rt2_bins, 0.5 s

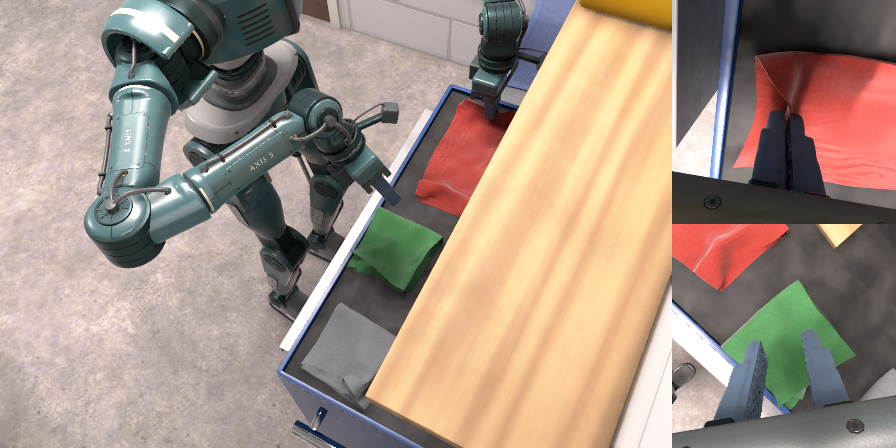R 433 -186 527, 43 14 -89, 81 -50 31, 29. L 493 123 421, 4 -6 -100, -1 -100 6, 2. Base. Camera 736 -675 1417, -34 39 -86, 86 49 -12

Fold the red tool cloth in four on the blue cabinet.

0 128 128 128 128 128 128 189 127 129 124 126 128 128 249 128 128 128
